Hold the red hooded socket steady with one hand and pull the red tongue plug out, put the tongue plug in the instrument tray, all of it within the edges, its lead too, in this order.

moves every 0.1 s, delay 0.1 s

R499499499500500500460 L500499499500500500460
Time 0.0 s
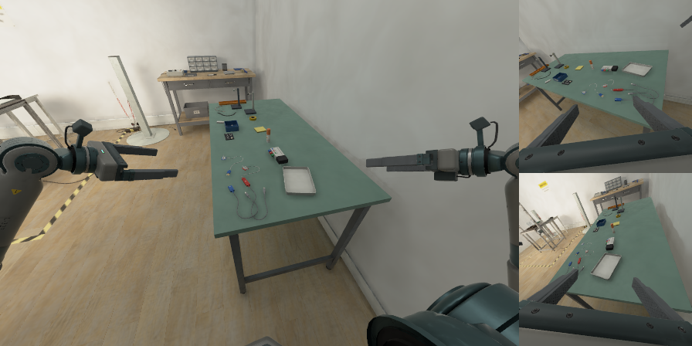C538 R594581362446554565584541536128e642612267 L422581366555551566572512432128e354599262

R494500502502498499460 L503501500500498500460
R487503507504494497460 L508504503500496500460
R477507514508490494500 L514508507500492499460
R468510520510486492500 L519511511500489499460
R462512524513484491500 L524514514500487498489
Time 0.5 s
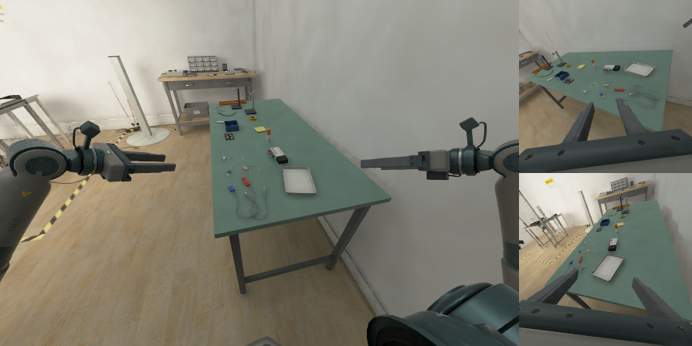C538 R588583365443553563582534545116e642612270 L425583369550551570577511437043e357600265

R459512525514482491460 L528516515500485498500
R458513525514482491460 L531517516500484498500
R458513525514481491462 L532517516499483498500
R458514526514482490500 L532517516499482499500
R458514526515482490500 L531517516499482499500
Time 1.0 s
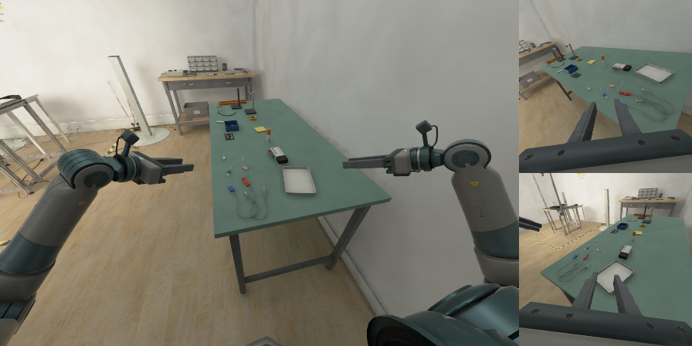C538 R572589376435550557571514569038e640611278 L437590375536551578589508454042e368608273

R458514526515482490500 L531518516500482499500
R458513525514481490500 L531517516500483498500
R458513525514481490500 L531518516500483498500
R458513525514481490500 L531518515500483498500
R460513524514482491500 L530517514500483498500
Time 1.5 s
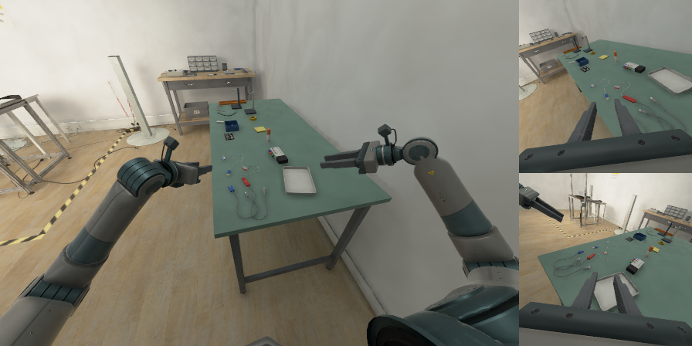C538 R556595386428550549552491585038e637608290 L450597382518551584597506476042e386616284

R462512523513484492500 L529515513500484499500e526490527
R464512521512485492500 L528514512500485499500e499456533
R464512522512484492500 L527514513500485499500e484426541
R461512523513483491500 L526517513499484498500e492417545
R460514524514482490500 L526519514499483498500e510425545
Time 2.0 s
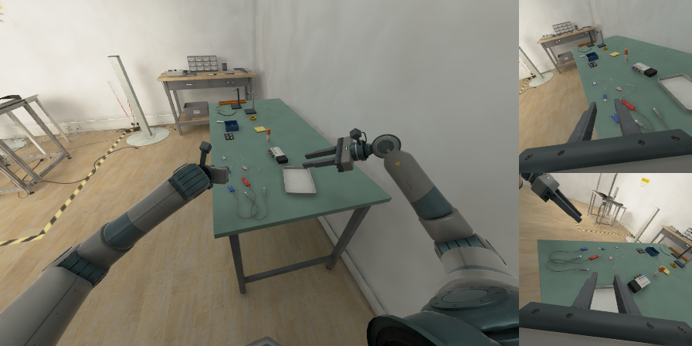C538 R542601396424551540529471591038e628609304 L462604387500551586600504497042e390601297

R459514525514482490500 L527519514499483498500e529442542
R459514525514482490500 L528518514499483498500e543459537
R459514525514482490500 L529517514499483498500e551472532
R459514525514482490500 L530518514499483498500e558480528
R459515525514482490500 L531520514499483498500e560481525
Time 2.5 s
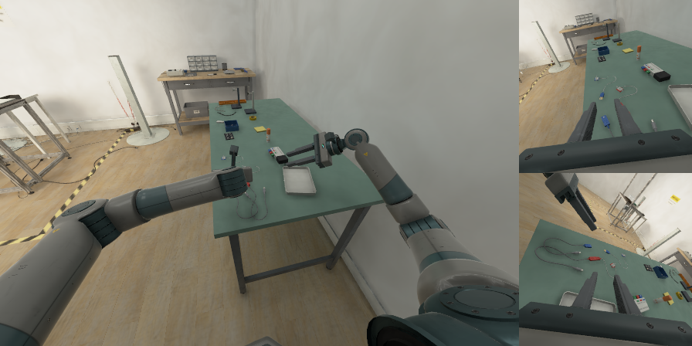C538 R526607406422554531501452588038e614610319 L473612393481552583598502521042e405584311

R459515525514482490500 L530522515499483498500e562480522
R460515525514482490500 L529525516499483498500e564479519
R460514525514482490500 L524527519499485499500e561480515
R460514525514482490500 L519530519499487499500e556482511
R462514524514483490500 L511529519499491499500e543486507
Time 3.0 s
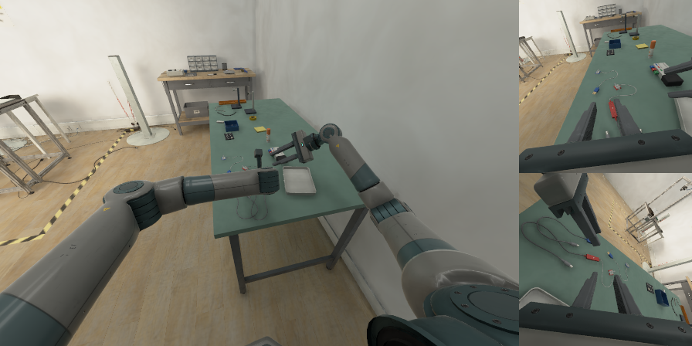C539 R510613416423560521473439575038e597607332 L484622401464554576591501542042e429576318

R464513522513484491500 L504527517500494499500e531489504
R469511519511486492500 L498523515500497499500e521490503
R475509516509489493500 L496519512e514491502
R483505510507493495500 L496512507e509492502
Le505497501
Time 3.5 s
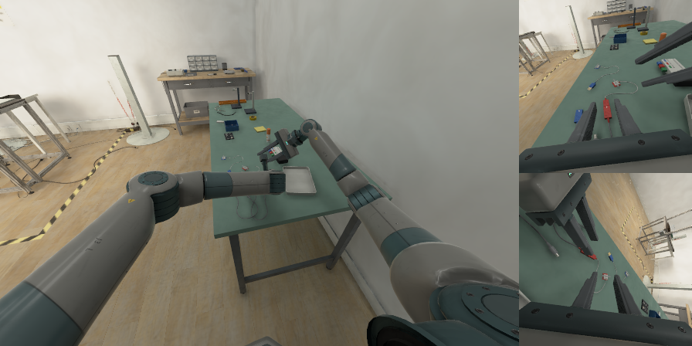C539 R499618424426565516454433559038e583602340 L484632407460554574588500547042e438571319

R497500501502499499500 L499501500
hold
hold
hold
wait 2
R499497498 L499498498
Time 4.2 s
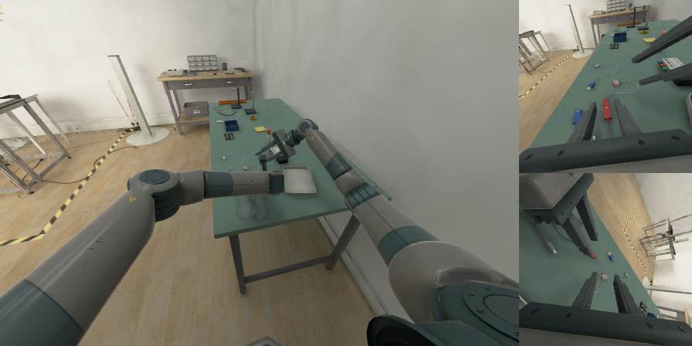C539 R498619425426565516453433557038e582602341 L484632407461554574588500547042e438571319

L499498497
R499497498
L499498498
R499498498
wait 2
L497506503500499500500
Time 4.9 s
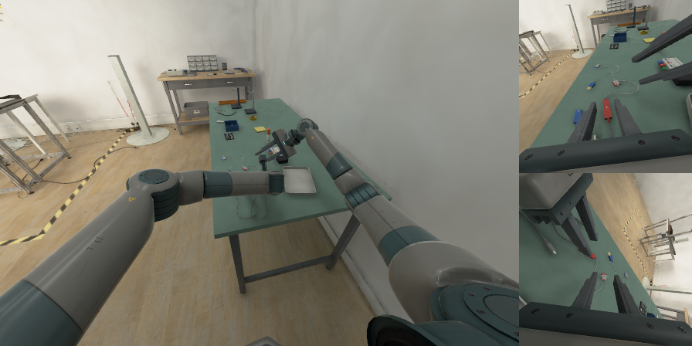C539 R498618425426565516453433557038e582602341 L484632407461554574588500547042e438571319

L494513508500498500500
L493520511500497500500
L492521512
L494519508
L496514504
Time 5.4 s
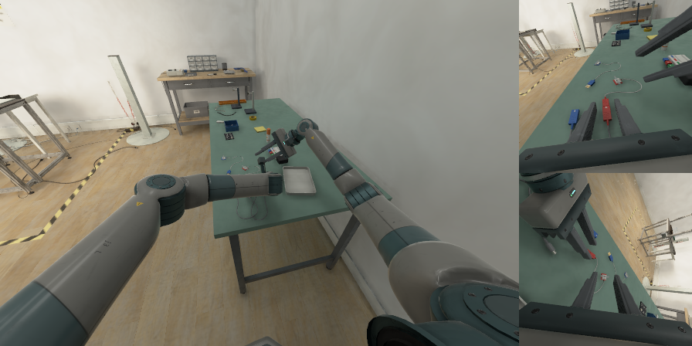C539 R498618425426565516453433557038e582602341 L482639411459555573587500549042e441575318

L498508501
hold
hold
hold
hold
L499499499500500500460
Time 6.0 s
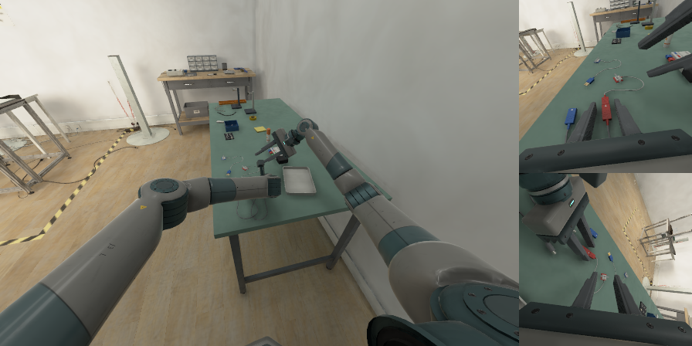C539 R498618425426565516453433557038e582602341 L481641411459554573587500549042e441577318

L499499499500500500460
L499499499500500500466
hold
hold
hold
R498500496500500500497 L500490498
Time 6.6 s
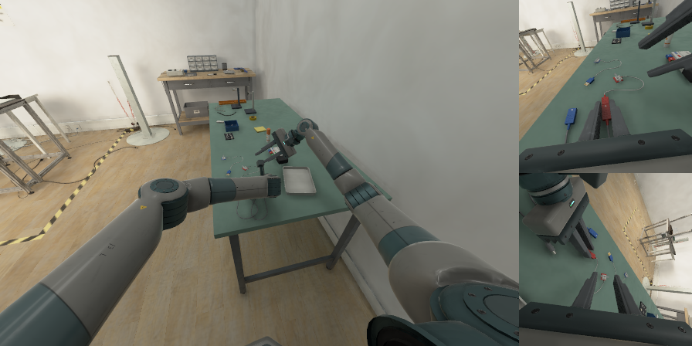C539 R498618425426565516453433557038e582602341 L481642412459555573587500549020e441577318

R496501494 L500482498500502502500
R495502492 L499478499499507505500
R495502492 L498481499497512509500
R494502492 L497486499496516512500
R494502492 L498490499495519513500
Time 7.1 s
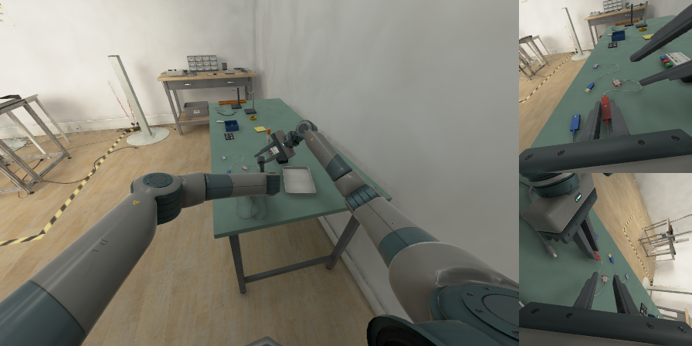C539 R497619423426565516453433557035e583603340 L481636412462553576591508540020e437572319

R494502492 L498492499495520514500
R494502491 L498493499495520514500
R494502491 L499493499495520514500
R494502491 L498493499495520514500
R495502492 L499493499495520515500e484480500
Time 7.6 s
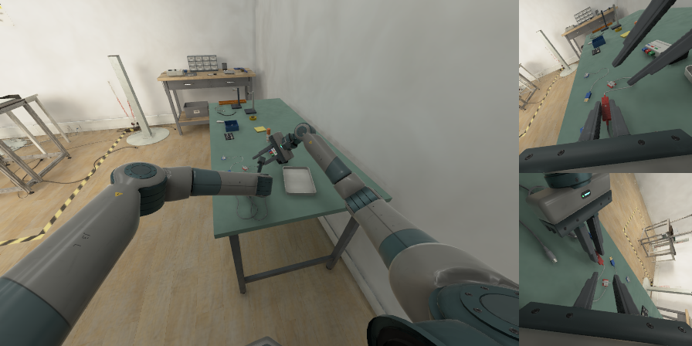C539 R494621420426565516453433557035e583605339 L481633412473552581595528513020e429565320

R494502492 L498494498495520515500e485479500
R494502492 L499494498495520515500e485477499
R494502492 L499494498495520514500e486478499
R494502491 L498494498495520514500
R494502491 L498494498495521514500
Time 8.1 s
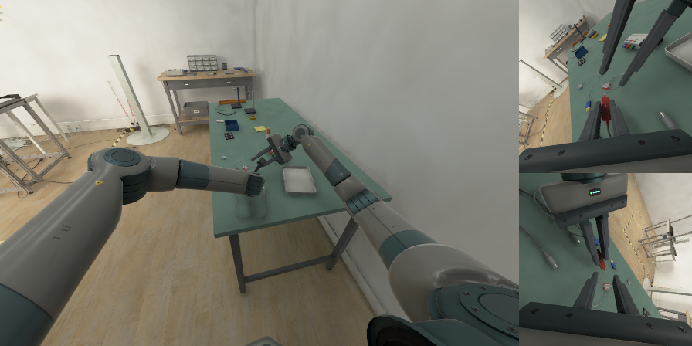C539 R492621417426565516453433557035e583607338 L481630411485553584587547486020e423555320

R494502491 L499494497495521515500
R495502492 L498494497495521515500
R494502492 L498494497495520515500
R494502492 L498495497494520514500
R490506495 L498494498495519514500e496474497
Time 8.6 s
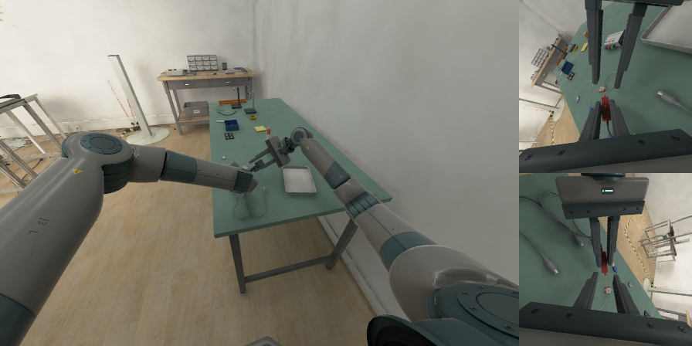C539 R490623414426565516453433557035e584608337 L480629411497557582568561460020e419546319

R486510498 L498495497495518513500
R481515501 L499495497496515511500
R478518503 L499497497497512509500
R479518503 L499497498498508506500
R481515502
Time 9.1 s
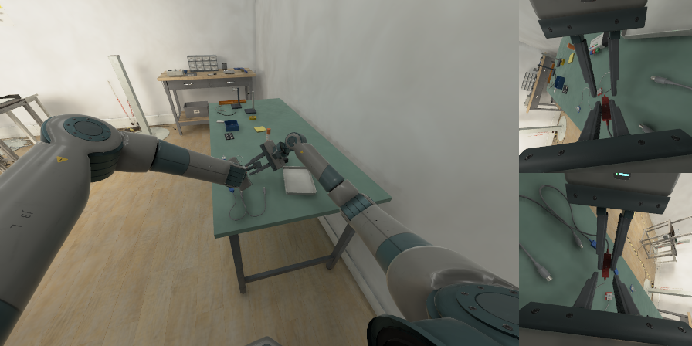C539 R484629415426565516453433557035e579611337 L480628410505561579549567445020e418539318

R487509501
hold
hold
hold
hold
